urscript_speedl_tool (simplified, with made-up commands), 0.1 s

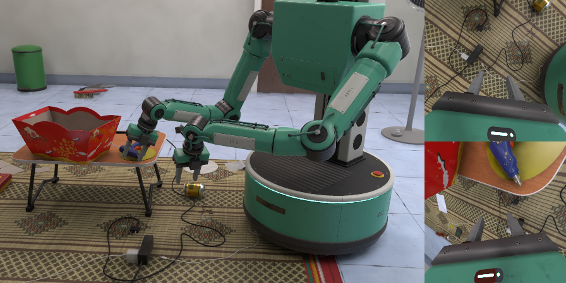R -296 647 1546, -42 91 -3, 84 40 37, 53. L -79 646 1360, -17 94 29, 91 4 41, 52. Camera 968, 0 35 94, 100 -1 0

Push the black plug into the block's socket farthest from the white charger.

right: speedl(in_tool([-0.076, -0.027, 0.046, -0.28, -0.15, 0.45]), a=5)
right: rq_move(132)
left: speedl(in_tool([0.027, -0.101, 0.000, 0.49, -0.36, 0.19]), a=5)
left: rq_move(154)
